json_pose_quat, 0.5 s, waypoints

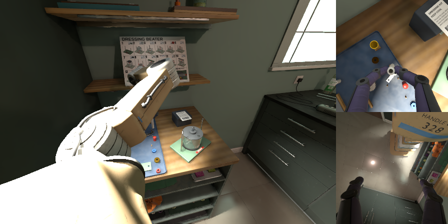R 255 -202 426, 0 0 -100, 0 100 0, 126, tips 0 -74 146, 0 74 147. L 296 716 128, 25 23 -94, 68 -74 0, 10, tips 0 12 145, 0 -15 146. Base. Head 61 31. Camera 62 82 569, 42 75 -52, 87 -49 0
{"right": {"position": [0.255, -0.202, 0.426], "rotation": [0.001, 0.000, -1.000, 0.001], "gripper": 0.126, "thumb": [0.000, -0.074, 0.146], "index": [0.000, 0.074, 0.147]}, "left": {"position": [0.296, 0.716, 0.128], "rotation": [0.064, -0.918, -0.357, -0.161], "gripper": 0.010, "thumb": [0.000, 0.012, 0.145], "index": [0.000, -0.015, 0.146]}, "base": [0.000, 0.000, 0.000], "head": [1.060, 0.543]}

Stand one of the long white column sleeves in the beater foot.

{"right": {"position": [0.256, -0.203, 0.426], "rotation": [0.000, 0.000, -1.000, 0.000]}, "left": {"position": [0.425, 0.596, 0.217], "rotation": [0.051, -0.943, -0.284, -0.164], "gripper": 0.000, "thumb": [0.000, -0.002, 0.138], "index": [0.000, 0.009, 0.135]}, "head": [1.060, 0.540]}
